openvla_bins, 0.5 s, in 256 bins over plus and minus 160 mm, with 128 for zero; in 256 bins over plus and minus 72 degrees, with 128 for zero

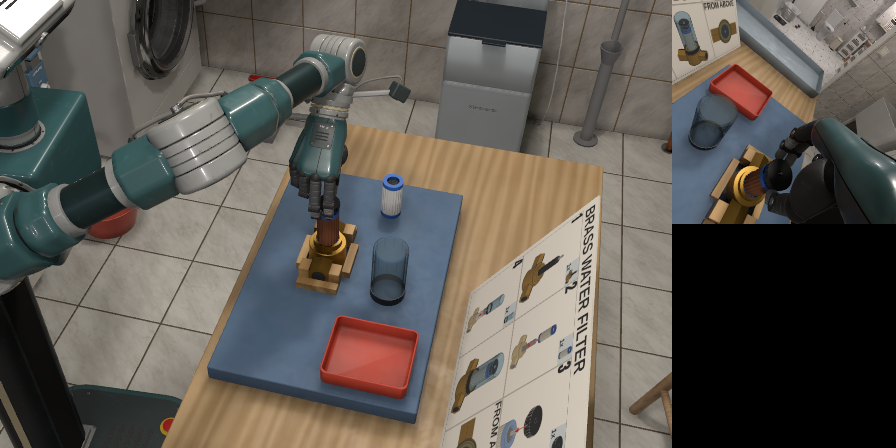R -13 -35 1307, -2 71 70, -26 68 -69, 36, tips 15 20 124, 24 70 125, 7 71 125, -10 40 66, -21 39 59. Camera 1061, 1 -71 -70

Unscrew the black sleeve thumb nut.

128 128 128 128 126 126 43 129 139 126 127 124 127 127 120 127 128 128 126 128 128 128
